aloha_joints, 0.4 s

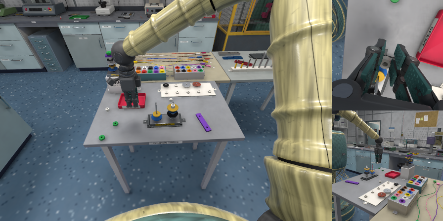R joints 134 19 43 107 -52 -56 -18, 694 -25 145, 1 1 -100, 97 -23 1, 18. Torso joints 521. Camera 130 -23 595, 70 -20 -68, -28 -96 0
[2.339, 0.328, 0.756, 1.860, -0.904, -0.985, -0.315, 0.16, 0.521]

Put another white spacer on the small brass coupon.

[2.415, 0.458, 0.712, 1.931, -0.923, -1.037, -0.379, 0.10, 0.521]
